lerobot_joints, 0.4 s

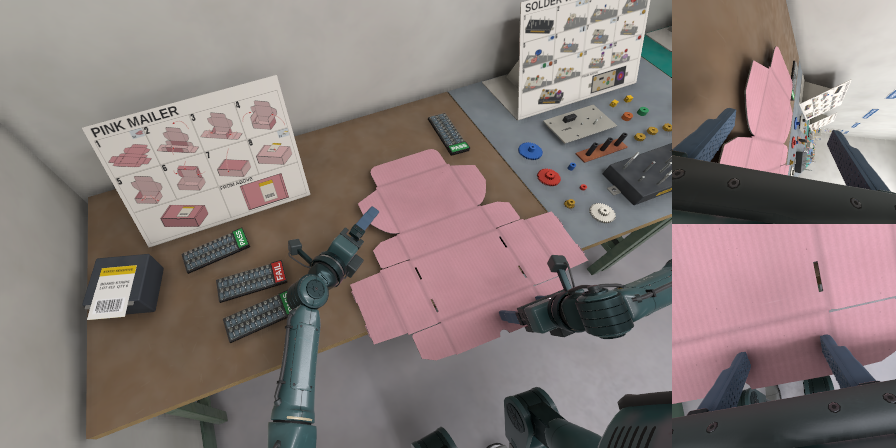R joints 48 35 -80 131 31 -99 87, 345 -91 810, 39 0 -92, -1 -100 0, 79. L joints 38 44 -44 84 113 -31 12, 606 168 895, 59 -76 -27, -6 -38 93, 103. Torso joints 360. Base. Camera 228 334 1572, 51 -15 -85, -35 -94 -5
{"right_j1.pos": 48.3, "right_j2.pos": 34.6, "right_j3.pos": -80.4, "right_j4.pos": 131.3, "right_j5.pos": 31.3, "right_j6.pos": -99.5, "right_j7.pos": 86.8, "right_grip.pos": 72, "left_j1.pos": 37.9, "left_j2.pos": 44.3, "left_j3.pos": -43.5, "left_j4.pos": 83.9, "left_j5.pos": 113.2, "left_j6.pos": -31.5, "left_j7.pos": 12.3, "left_grip.pos": 94, "t1.pos": 360.2, "forward.pos": 0.0, "left.pos": 0.0, "turn_left.pos": 0.0}

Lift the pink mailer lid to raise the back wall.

{"right_j1.pos": 47.4, "right_j2.pos": 35.2, "right_j3.pos": -82.6, "right_j4.pos": 129.0, "right_j5.pos": 29.0, "right_j6.pos": -96.0, "right_j7.pos": 86.8, "right_grip.pos": 72, "left_j1.pos": 37.1, "left_j2.pos": 29.5, "left_j3.pos": -33.1, "left_j4.pos": 65.2, "left_j5.pos": 128.8, "left_j6.pos": -45.9, "left_j7.pos": -2.0, "left_grip.pos": 99, "t1.pos": 360.7, "forward.pos": 0.2, "left.pos": 0.0, "turn_left.pos": 0.0}
